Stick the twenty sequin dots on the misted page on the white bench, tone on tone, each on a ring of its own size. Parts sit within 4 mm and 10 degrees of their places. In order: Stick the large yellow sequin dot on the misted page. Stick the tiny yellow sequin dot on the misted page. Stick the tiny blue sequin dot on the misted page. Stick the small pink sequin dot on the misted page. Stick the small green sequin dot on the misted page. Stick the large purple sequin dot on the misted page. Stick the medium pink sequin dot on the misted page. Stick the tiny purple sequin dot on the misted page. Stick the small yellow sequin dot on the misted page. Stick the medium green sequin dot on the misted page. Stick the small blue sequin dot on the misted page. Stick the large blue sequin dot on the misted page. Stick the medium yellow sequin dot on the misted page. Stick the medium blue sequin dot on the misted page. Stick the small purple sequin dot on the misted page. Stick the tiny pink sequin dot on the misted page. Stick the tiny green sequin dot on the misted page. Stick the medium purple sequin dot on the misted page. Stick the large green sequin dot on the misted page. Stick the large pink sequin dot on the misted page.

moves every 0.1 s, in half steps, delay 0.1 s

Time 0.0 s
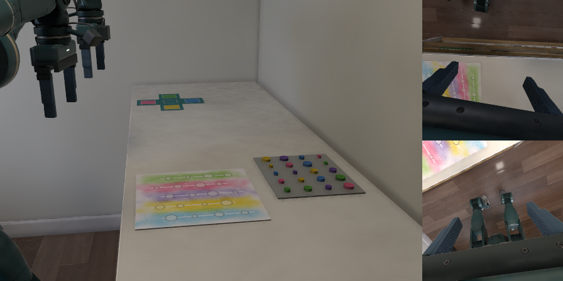C519 R425562473500600499496499400110e413517400 L422559554499600500504500600110e372501609

hold
B500501497
B499504491
B498508482
B498513472
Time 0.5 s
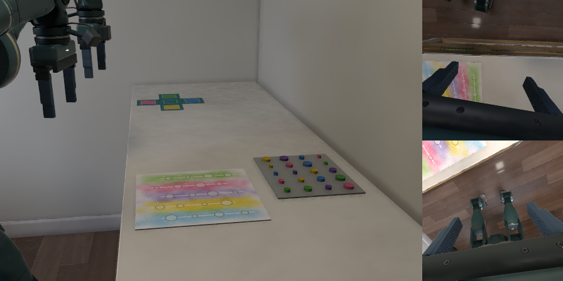C519 R425562472500600499494499400110e412517400 L423559553499600500505500600110e373501610

B498517462
B497521454
B496525446
B496528439
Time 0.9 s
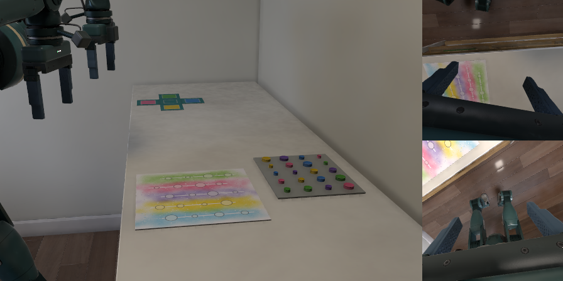C519 R422562470499600499485499401110e401517399 L428559551499600500515500599110e385501612

B496530433
B496533428
B496535423
B496536420
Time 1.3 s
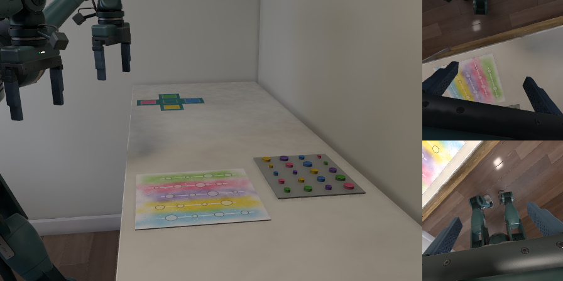C519 R414562467499600500463500407110e382517402 L438559544499600500536500593110e406501614

B496537417
B496538416
B496538416
B495537418
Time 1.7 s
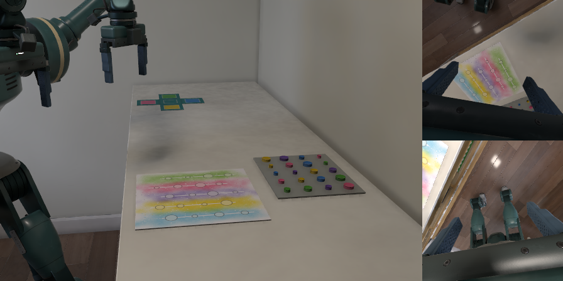C519 R405562465499600500442499419110e358517410 L447559535499600500558500582110e433501610

B495536419
B496535423
B496533427
B496531433
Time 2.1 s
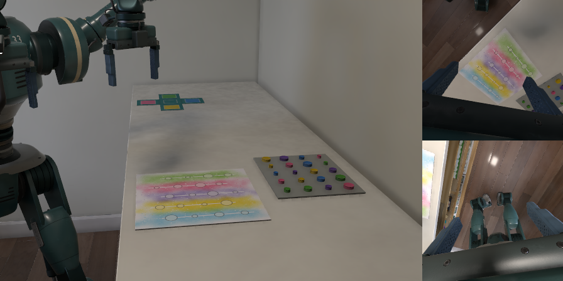C519 R397562466499600500424499434110e338517423 L454559524499600501575500566110e458501600

B496528439
B497524446
B497520453
B497517462
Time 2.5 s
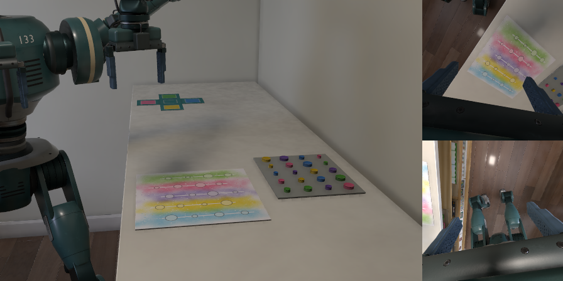C519 R391562468499600500414499449110e325517437 L457559515499600501586500552110e475501588

B498513471
B499509481
B499505490
hold
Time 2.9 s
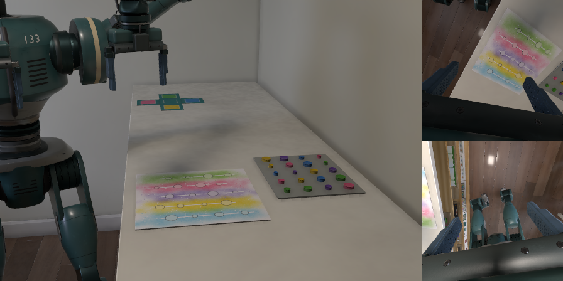C519 R388562469499600500411499455110e319517444 L458559511499600501589500545110e482501581

hold
hold
hold
hold
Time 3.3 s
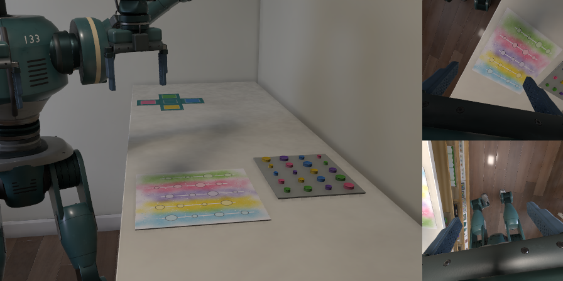C519 R388562469499600500410499455110e319517445 L458559510499600501589500545110e483501581

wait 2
L504500501500496498500
L512500502499490496500
L519498503497482494500
L527498504497474492500e492496515
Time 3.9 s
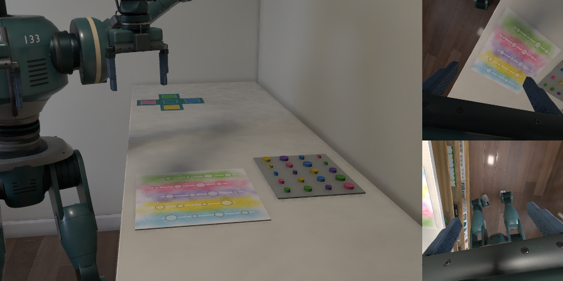C519 R388562469499600500410499456110e319517445 L459559511501600500588499548110e483501582

L536496508496468490500e491494520
L542496511494460489500e490494524
L549494514492454487500e489496528
L556494517492448487500e487498531
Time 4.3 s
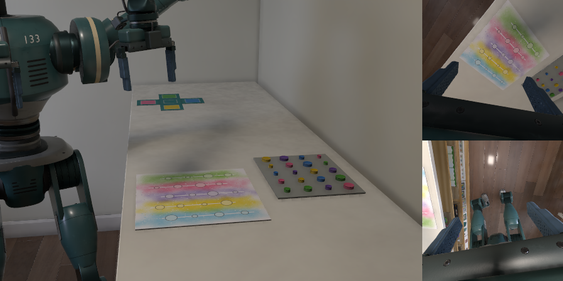C519 R388562469499600500410499455110e319516445 L466558512507600498574496567110e481500586

L562492520489440486500e487498533
L567492525487436484500e486500537
L570490533483430485500e483502541
L573490538481426483500e481506544
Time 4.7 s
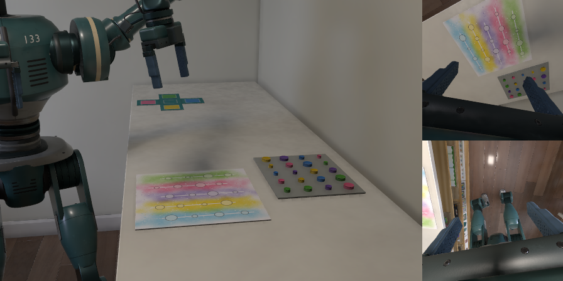C519 R388562469499600500410499456110e319516445 L479557516519598496540496592110e479500593

L576490544479422483500e481508546
L578492552477420484500e482512548
L577494558473416484500
L573498563469414485500
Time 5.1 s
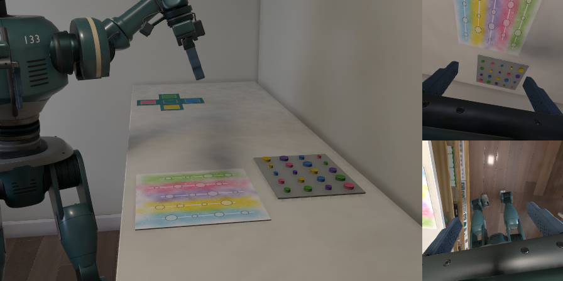C519 R388562469499600500410499456110e319517445 L495555525532595496485510598110e475502603

L572502567467412485500e482526550
L568504570467412485500e484530547
L565510572465412488500e483534545
L559516573463414488500e483538545
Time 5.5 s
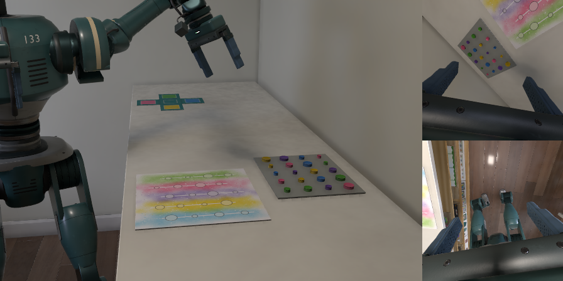C519 R388562469499600500410499456110e319517445 L510555538544590498433534565110e471508613

L553522572462416488500e485544543
L548530569460416489500e486546539
L543536566460418489500e490550534
L539540560462422490500e493552530
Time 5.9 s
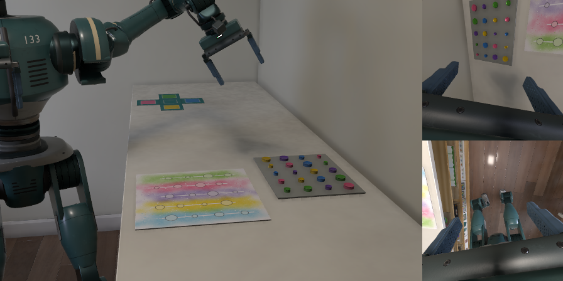C519 R388562469499600500410499455110e319517445 L522560553550586502414550503110e468517622

L531542554462426490500e494552525
L526546546462430490500e493552521
L523548539464434492500e495552519
L520550533466436491500e500554512
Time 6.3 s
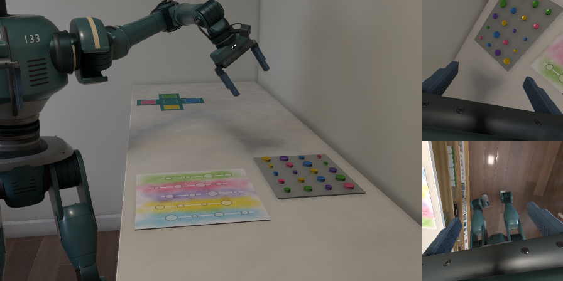C519 R388562469499600500410499456110e319516445 L529569564554584507432548445110e466528628

L516548526466440491500e500550510
L511548518468446491500e497544509
L508546513470452493500e501546504
L507542507473456494500e502542502
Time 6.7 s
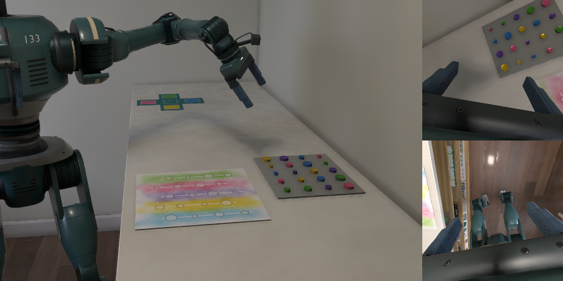C519 R388562469499600500410499456110e319517445 L533579570555583510466533412110e466538631

L506538501473460494500e504536499
Re500504498 L504536499477464494500e502536498
L503530495479468493500e503534495
L503528495483474495500e503528495
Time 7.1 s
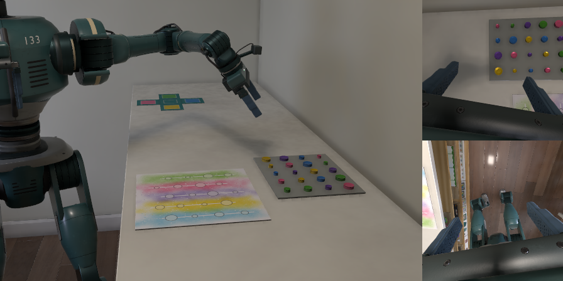C519 R388562469499600500410499455110e319517445 L534587571556583510496515401110e466547631

L503524495485478496500e503522495
L501518496488482498500e504514497
L501512496489488498500e502510498
L499510496494492499500e502508498
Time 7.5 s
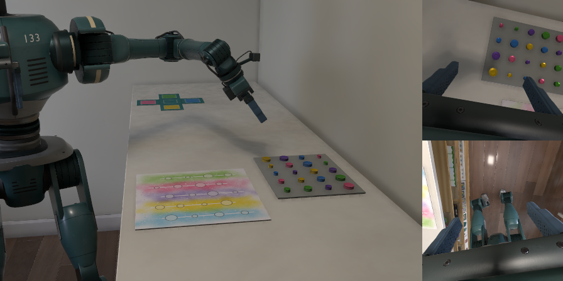C519 R388562469499600500410499456110e319517444 L535592570556582510512504401110e467551630

Le500504500
L500502500500498500500
L500500500
hold
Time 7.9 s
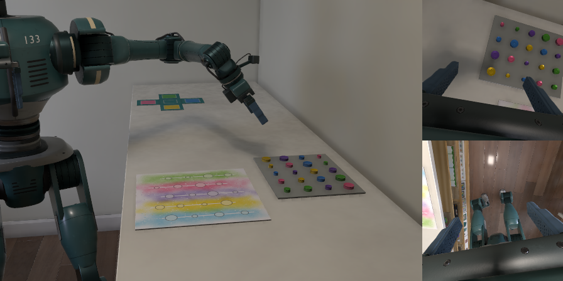C519 R388562469499600500410499456110e319517444 L535594569556582510517500401110e467552630

hold
L504514499500504500460
L510530498500508500460
L518552499500512500460
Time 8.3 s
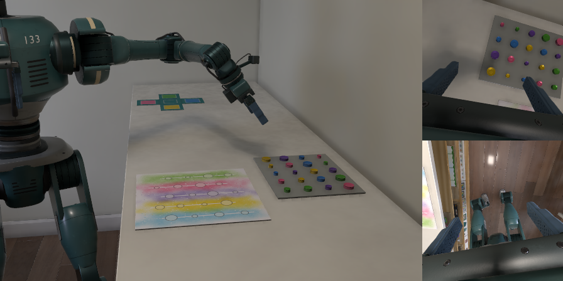C519 R388562469499600500410499456110e319517444 L535594569556582510517500401110e467552630

L526570498500514498460e500504500
L528582497500516498460e504504497
L526580496498516500460e509504492
L518564497498514500465
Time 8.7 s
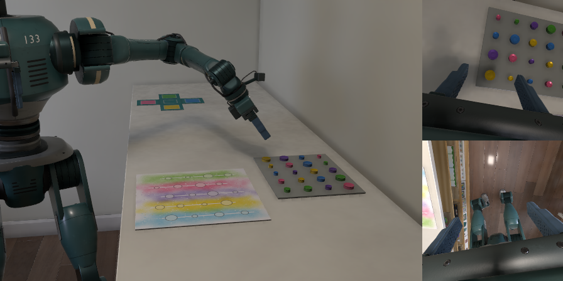C519 R388562469499600500410499455110e319517444 L540608569558582504507500400075e468553629

L512542498500510500500
L506522499
hold
hold
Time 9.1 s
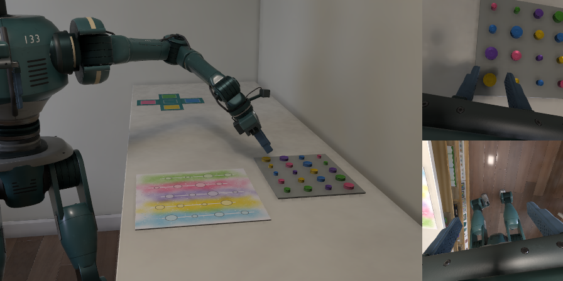C519 R388562469499600500410499456110e319517444 L542618568557582500500500400039e470552628

hold
L498518500
L498536500
L498536500
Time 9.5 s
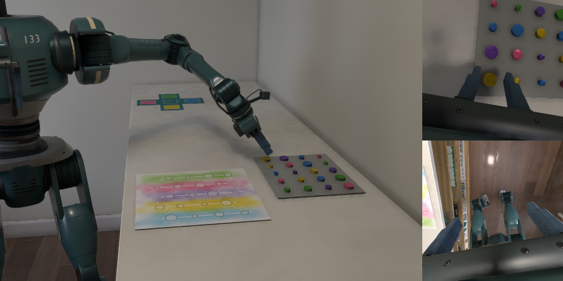C519 R388562469499600500410499456110e319517444 L542621568557582500500500400040e470552628

L500522500
L500510500
hold
hold
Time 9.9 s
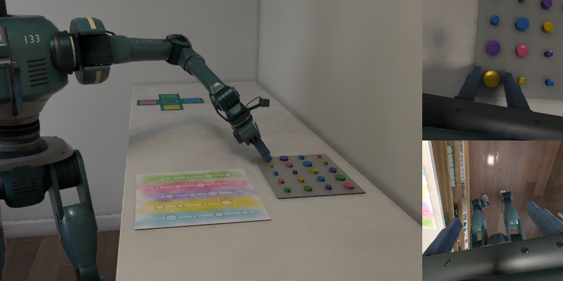C519 R388562469499600500410499456110e319517444 L542625568557582500500500400040e471552626

L500500500500500500495
hold
hold
hold
L500500500500500500486
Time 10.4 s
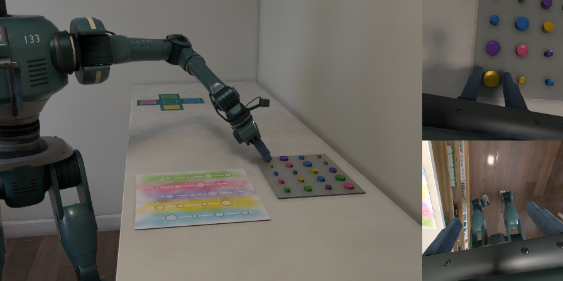C519 R388562469499600500410499456110e319517444 L542625568557582500500500400035e471552626

hold
hold
hold
hold
L500492500
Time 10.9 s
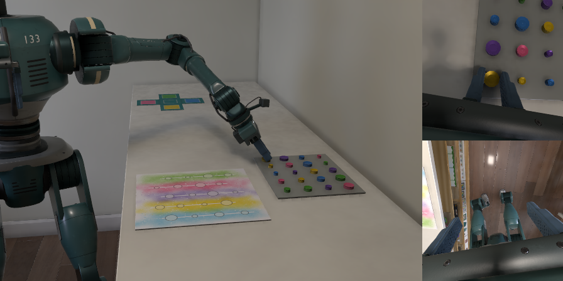C519 R388562469499600500410499456110e319517444 L542625568557582500500500400026e471552626

L498482498
L492470487500502500500
L483464470500504500500e498506500
L471472448500506500500
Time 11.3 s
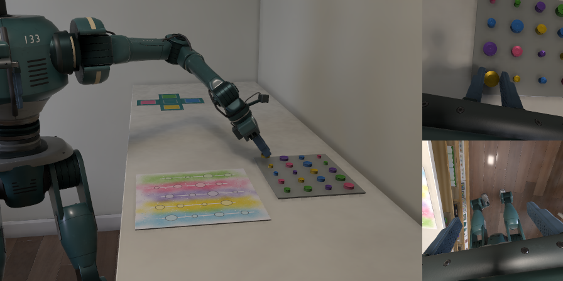C519 R388562469499600500410499456110e319517444 L541620566557582499499500400026e471552627

L459484428500508498500
L451492411500510500500
L445492402500510500500
L442494398500510500500
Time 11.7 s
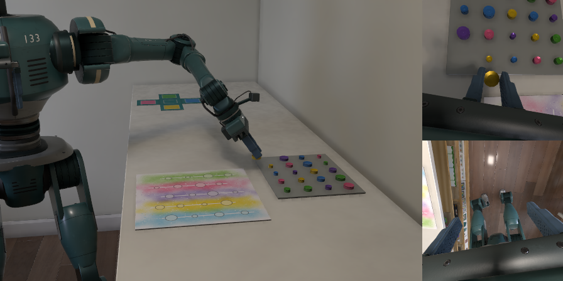C519 R388562469499600500410499456110e319517444 L533617553558582496494500400026e475552623

L442496398500512500500
L442498398500512500500
L442500398498512500500
L442502398498512500500
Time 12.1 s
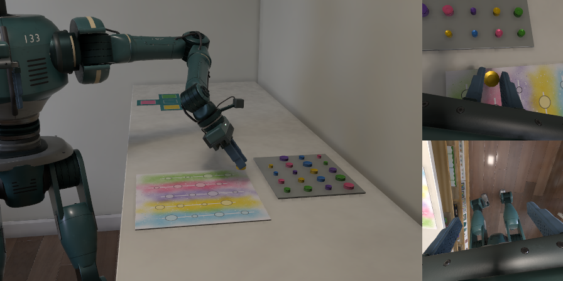C519 R388562469499600500410499456110e319517444 L519616529557581491485500401026e487548608

L443504400500512502500
L448504407500510502500
Re500500502 L454506419500510500500e524484403
L466510441
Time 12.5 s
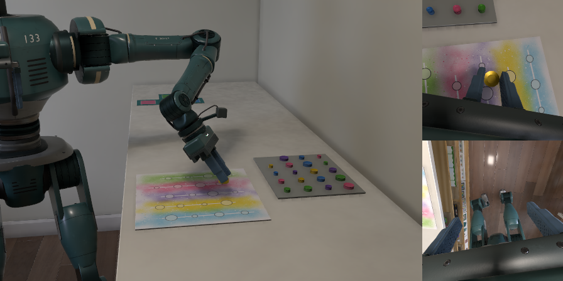C519 R388562469499600500410499456110e319517444 L508617510556582487477500403026e496545587

L479508461500504500500
L489506482
hold
hold
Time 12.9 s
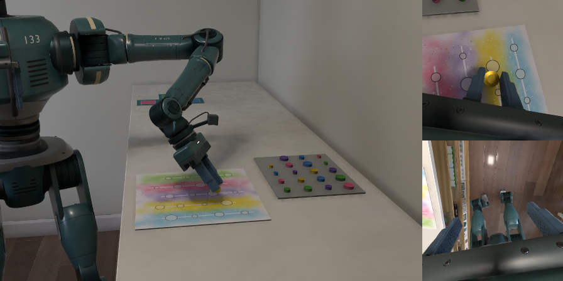C519 R388562469499600500410499455110e319517445 L503619503556582485475500403026e498543575

hold
L523516494
L542532487
L538532487
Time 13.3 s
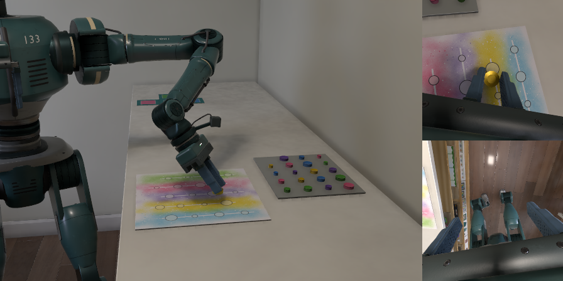C519 R388562469499600500410499456110e319517445 L506621502556582486475500403026e498544575

L519522495498502500500
L506516499
L502514500500500500510
L500510498500500500508
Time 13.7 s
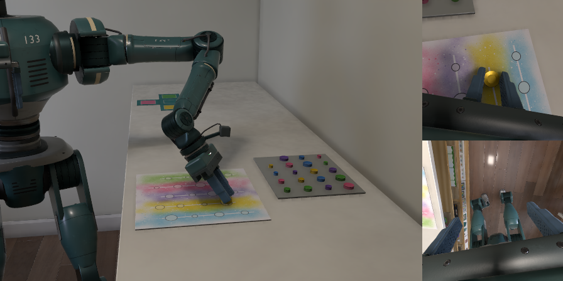C519 R388562469499600500410499456110e319517445 L510626501555582485474499403026e498545573

L500504500
hold
L500498500
L500488500
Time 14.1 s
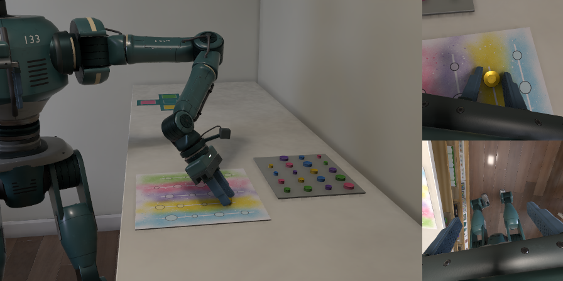C519 R388562469499600500410499456110e319517445 L510627500555582485474499403034e498545572

L500478500500500500467
L500482500
hold
hold
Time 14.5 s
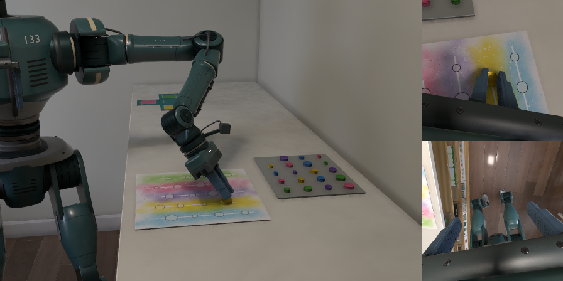C519 R388562469499600500410499456110e319517445 L510623500555582484474499403016e498545574

L500500500
hold
hold
L500504500
L500508500
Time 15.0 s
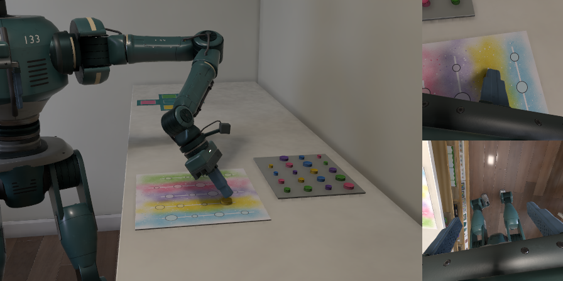C519 R388562469499600500410499456110e319517445 L510623500555582485474499403000e498545574

L500510500
L500510500
L500510500
hold
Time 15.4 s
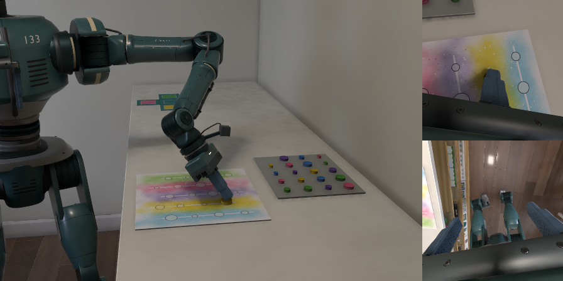C519 R388562469499600500410499456110e319517445 L510625500556582485474499403000e498545573

L500496500
L500484502
L508470513
L517466530500500500526
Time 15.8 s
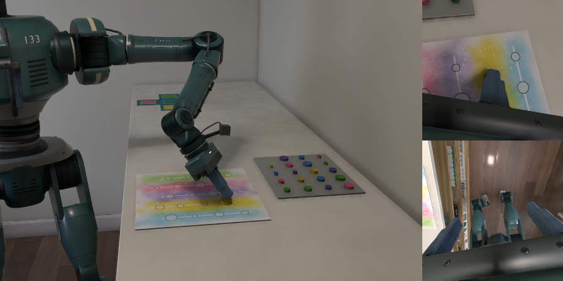C519 R388562469499600500410499456110e319517445 L510624500555582485474499403000e498545574

L533474553
L544486572
L553492588
L557492596
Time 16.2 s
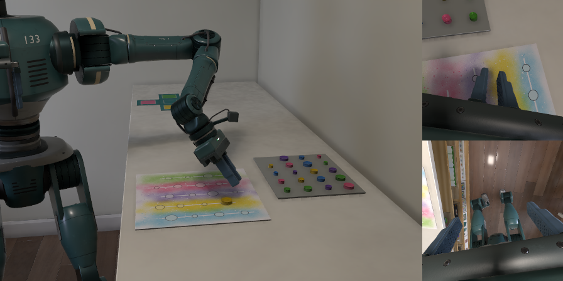C519 R388562469499600500410499456110e319517445 L517618510555582485474499403021e495545588

L559496600
L561500599e446524590
L561504599502500500500
L559506598
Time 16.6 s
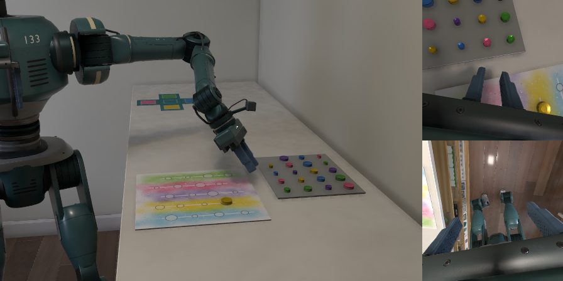C519 R388562469499600500410499456110e319517445 L529617531555582484474499403026e486549610

L554508592
L548508579500500500500
L536508557
L522510537e486508513
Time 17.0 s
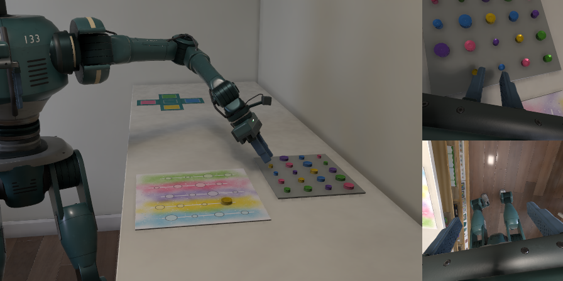C519 R388562469499600500410499456110e319517445 L541619550555582484474500404026e477552621

L511506518
hold
hold
hold
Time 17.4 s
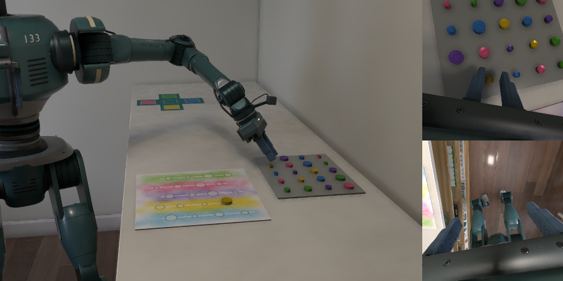C519 R388562469499600500410499456110e319516444 L544620555555582484474500404026e475553623

L500514498
L498526498
L498526500
L498518500
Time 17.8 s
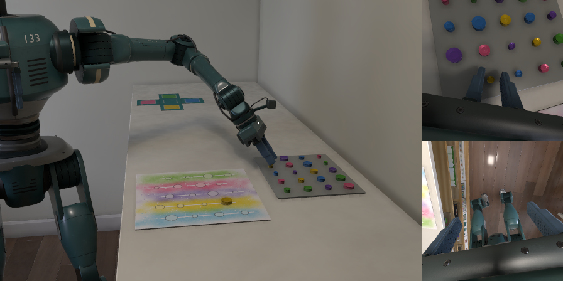C519 R388562469499600500410499456110e319516444 L544623554555582485474500404026e475552623

L500510500
hold
hold
L500500500500500500494
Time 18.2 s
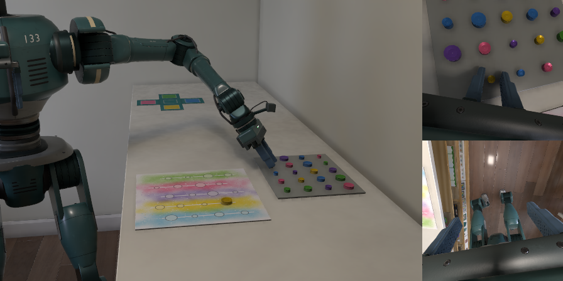C519 R388562469499600500410499456110e319516444 L544625554555582484474500404026e476552622

hold
L500502500
hold
hold
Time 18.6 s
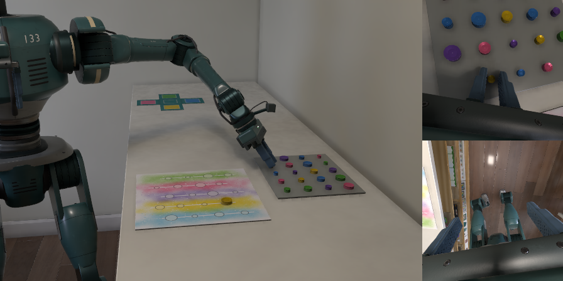C519 R388562469499600500410499456110e319516444 L544625554555582484474500404020e476552622

L500500500500500500488
hold
hold
hold
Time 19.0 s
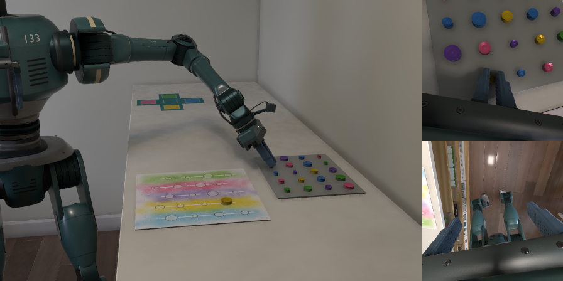C519 R388562469499600500410499456110e319516444 L544625554555582485474500404012e476552622

L500498500
L500490500
L498482498
L488472488
L475466474
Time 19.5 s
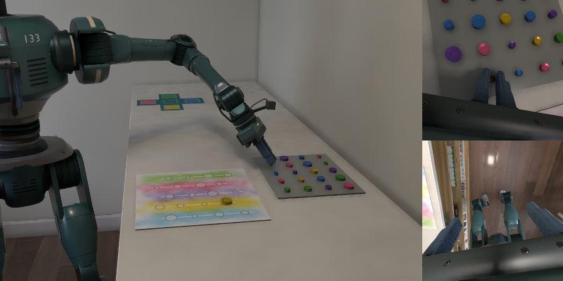C519 R388562469499600500410499456110e319516444 L544623554555582484474500404012e475552622

L460474456
L445486438e519502481
L431494424
L423494418
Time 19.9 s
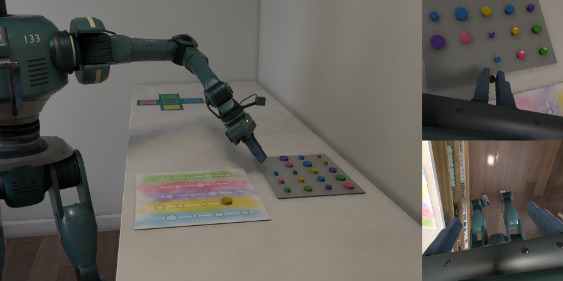C519 R388562469499600500410499456110e319517444 L534618544556582485474500404012e477552621

L421496416
L423498416
L421502416
L421504414
